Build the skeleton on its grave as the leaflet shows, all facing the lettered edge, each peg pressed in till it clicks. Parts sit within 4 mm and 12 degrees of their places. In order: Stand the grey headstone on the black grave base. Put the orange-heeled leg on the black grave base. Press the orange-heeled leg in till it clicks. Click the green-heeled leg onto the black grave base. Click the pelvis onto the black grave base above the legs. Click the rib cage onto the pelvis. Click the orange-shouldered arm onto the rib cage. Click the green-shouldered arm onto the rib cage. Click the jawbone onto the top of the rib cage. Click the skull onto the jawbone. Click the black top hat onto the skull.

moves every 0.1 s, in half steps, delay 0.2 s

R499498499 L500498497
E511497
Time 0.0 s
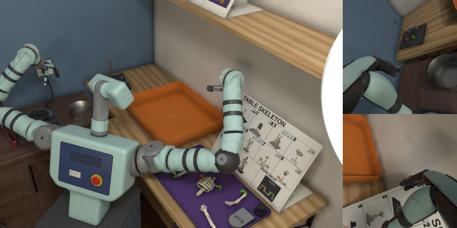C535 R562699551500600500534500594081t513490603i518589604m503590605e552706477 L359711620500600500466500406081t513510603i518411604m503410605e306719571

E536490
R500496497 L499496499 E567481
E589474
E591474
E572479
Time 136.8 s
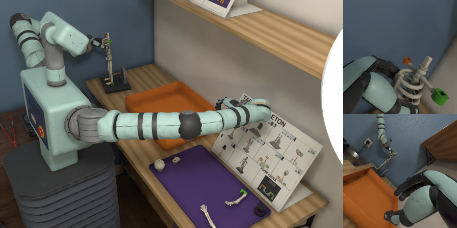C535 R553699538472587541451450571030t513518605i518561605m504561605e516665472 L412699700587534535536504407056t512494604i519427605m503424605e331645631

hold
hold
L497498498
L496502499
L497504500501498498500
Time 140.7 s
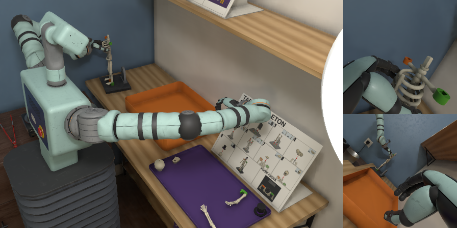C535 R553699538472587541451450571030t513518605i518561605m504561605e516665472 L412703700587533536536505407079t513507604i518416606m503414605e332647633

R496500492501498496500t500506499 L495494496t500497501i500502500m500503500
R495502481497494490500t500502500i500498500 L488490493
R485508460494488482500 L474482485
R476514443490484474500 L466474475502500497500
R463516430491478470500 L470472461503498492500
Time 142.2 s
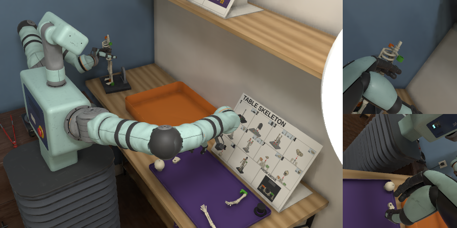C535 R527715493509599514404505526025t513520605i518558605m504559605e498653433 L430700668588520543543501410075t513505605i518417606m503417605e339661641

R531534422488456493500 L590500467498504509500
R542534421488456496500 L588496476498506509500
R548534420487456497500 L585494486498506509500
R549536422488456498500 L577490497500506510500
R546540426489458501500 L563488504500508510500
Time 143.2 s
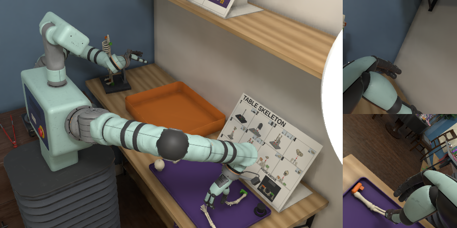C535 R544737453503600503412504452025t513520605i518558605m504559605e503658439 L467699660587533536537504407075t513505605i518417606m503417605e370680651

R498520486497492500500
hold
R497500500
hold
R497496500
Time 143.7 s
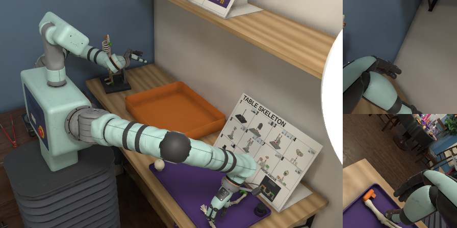C535 R544744447500600500419501442025t513520605i518558605m504559605e505661441 L466699661587533536537504407075t513505605i518417606m503417605e370679651

hold
hold
R499496502
R499494502 L496498502
hold
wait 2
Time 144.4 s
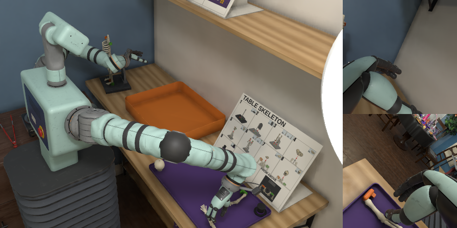C535 R545744447500600500418501442025t513520605i518558605m504559605e505661441 L466699661587533536537504407075t513505605i518417606m503417605e370679651

R497512500
R498530499
R498542499
R497550498
R497546498
R498536499498500499500
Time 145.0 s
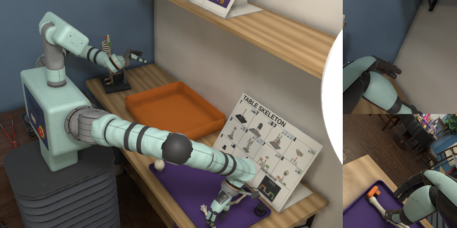C535 R545752447500600500418500442025t513520605i518558605m504559605e507667443 L466699661587533536537504407075t513505605i518417606m503417605e370679651

R497524500
R497512500
R497502500
hold
hold
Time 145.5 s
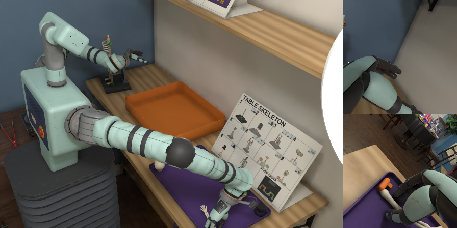C535 R545760447500600500418500442025t513520605i518558605m504559605e509671445 L466699661587533536537504407075t513505605i518417606m503417605e370679651

Rt499503500i500497500m500497500
Rt499505500i500495500m500495500
Rt500505500i500495500m500495500
Rt500505500i500495500m500495500
Rt500505500i500495500m500495500
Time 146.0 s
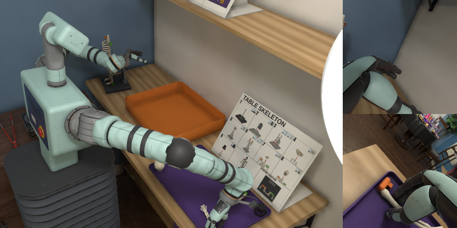C535 R545760447501600500419500442019t513523605i518555605m504555605e509671445 L466699661587533536537504407075t513505605i518417606m503417605e370679651

Rt500506500i500494500m500495500
Rt500506500i500494500m500495500
Rm500495500
Rt500501499i500499499
Rt500508498i499495498m500498499
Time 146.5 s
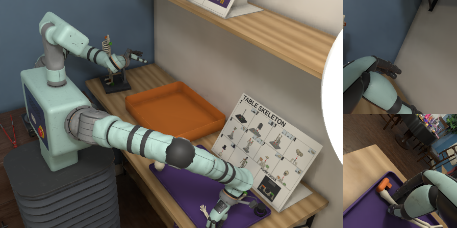C535 R545760447501600500418500442007t513528606i518548606m504548606e509671445 L466699661587533536537504407075t513505605i518417606m503417605e370679651

Rt501514496i499492497m500497498
Rt502518494i499490496m500496497
hold
Ri499490496
Rt501515494
hold
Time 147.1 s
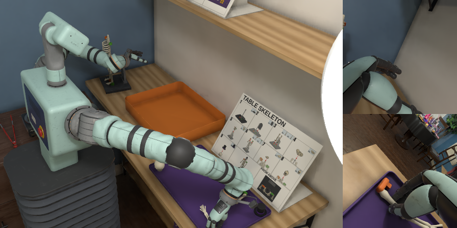C535 R545760447501600500419500442005t513530605i517548605m504548605e509671445 L466699661587533536537504407075t513505605i518417606m503417605e370679651

hold
R498486503 L498498496496500499500t500495500i500505500m500506500
R495470509500502500500 L497496490488498498500t500490500i500510500m500512500
R488454521496510499500 L497496485478494498500t500489499i500511499m500512500
R483442535491518495500 L497496478467492497500t500490499i500510499m500512500
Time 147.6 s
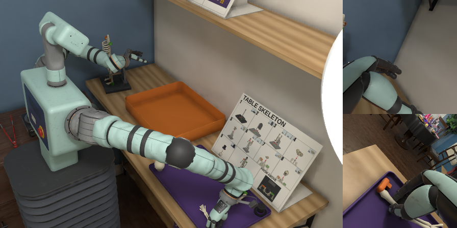C535 R544758448500600500418500442005t512530605i517548605m504548605e508669444 L466699660587534535537502407069t513502605i518421606m503420605e370679651

R479440549487528494500 L498496468458490498500t500489500i500511500m500512500
R473444563482536494500 L499496459456490498500m500508500
R470448573482540494500 L500498452457490496500t500492500i500506500m500501500
R467452584483542492500 L501498444457490496500t500501500i500501500m500502500
R463458588483540492500 L498498438456490498500t500497500i500503500m500503500
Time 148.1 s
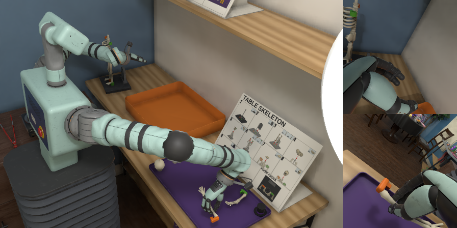C535 R540745458504599489408499460005t512530605i517548605m504548605e507663444 L466699653585542530544473414038t513487605i518436605m503437605e374678651

R462462590482538494500 L499498430454490497500t500494499i500505499m500503499
R462466593484536495500e515496542 L500498426454488497500t501480495i499513497m500506498
R462468593485534493500 L501500422454488497500t500498500i500501500m500501500
R462470593485534493500 L502502417454490497500t500493499i500504500m500503500
R462474593487534494500 L503502416454490497500t499508502i500494501m500498501
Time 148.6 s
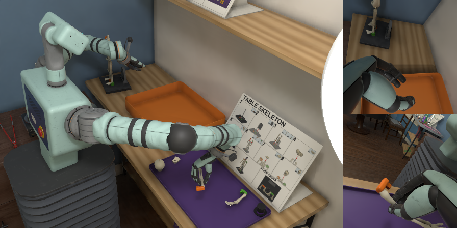C535 R531734485504595469400504499005t512530605i517548605m504548605e511660453 L466700632584551518551437442017t513474602i517446604m503442604e384673650

R461476594488532493500 L503502416453490496500i500496501
R460478596488532493500 L503504416453490496500
R461480597487534494500 L505506417453490496500
R461480597487534494500 L506506418453490496500
R461482594488532493500 L505508423453490496500
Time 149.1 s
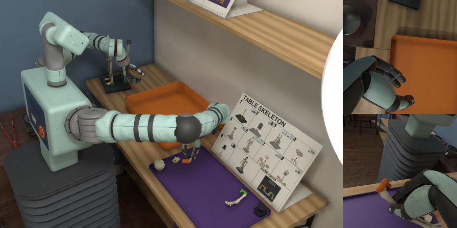C535 R522728508499590457404512526005t512530605i517548605m504548605e514661463 L467701611585553505553418476027t512480604i518441605m503441605e391672649

R462482593486532492500 L506510428454490497500
R462484593486534492500 L508512435454490497500
R464486591486536492500 L509512441455490495500e510564490
R462486593485538493500 L511514447454490494500
R462488593483540492500 L510516455454490494500
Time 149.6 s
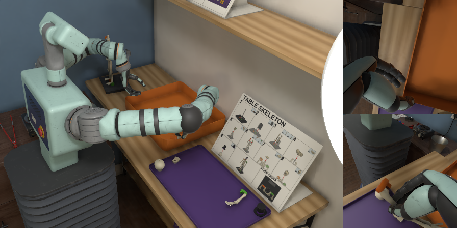C535 R511723536489582444420525554005t512530605i517548605m504548605e516665485 L469705588586550490551417523028t512481604i518441605m503440605e398683646

R465490589483542489500 L513518464458492495500
R467490584483542489500 L514518473465492495500
R473490570482542491500 L509514482475494496500
R477492558482544491500 L504510488486496499500
R482496542485542490500 L502502494494498498500
